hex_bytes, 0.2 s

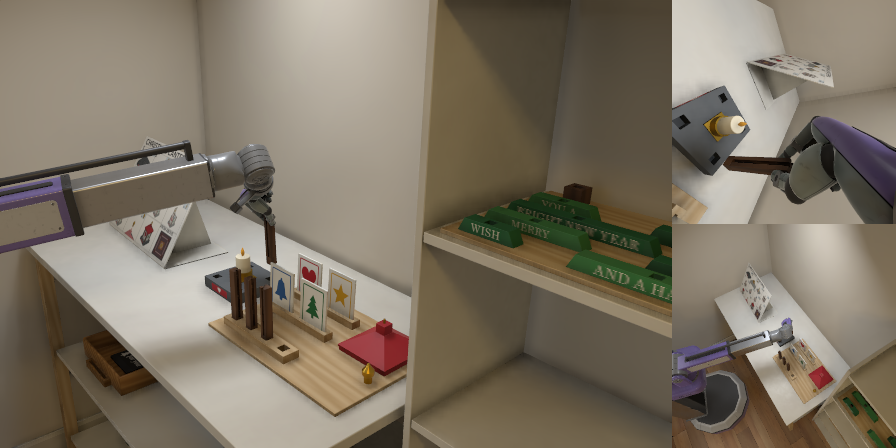R -155 507 1387, 43 83 35, -63 0 77, 0, tips 15 36 122, 16 62 122, 7 33 70, -8 29 65, -17 31 57. Base. Camera 1494, 0 35 94, 100 -1 0

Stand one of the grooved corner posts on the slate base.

86E81F8CE7F48047E2FFB800800800800800800800800800800800800800800800800800800
